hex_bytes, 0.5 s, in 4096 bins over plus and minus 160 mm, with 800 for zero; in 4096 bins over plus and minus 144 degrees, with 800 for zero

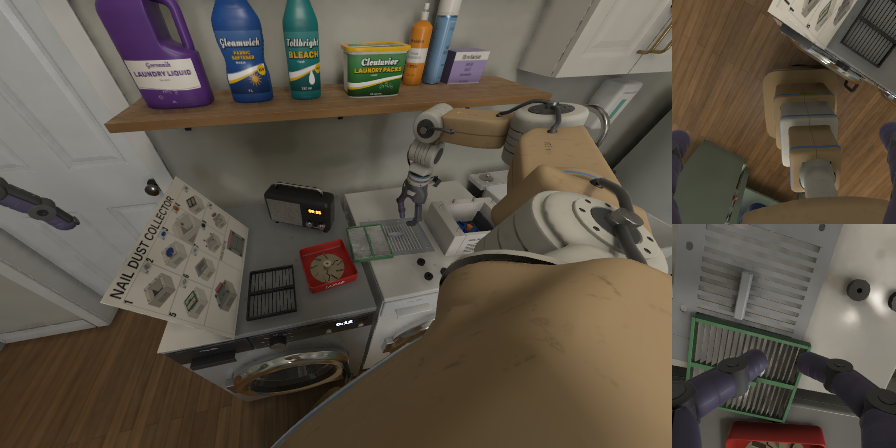R 229 500 536, 0 100 1, 36 1 -93, 20, tips 0 -20 145, 0 16 145. L -341 159 119, 0 100 0, 71 0 71, 126, tips 0 75 146, 0 -74 147. Base. Head -45 44. Camera 645, 0 70 72, 100 0 0

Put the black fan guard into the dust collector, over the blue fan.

1C0848947800801827CFD8007DF80C80084981C805803801800800800000800800800800800800800800800800800
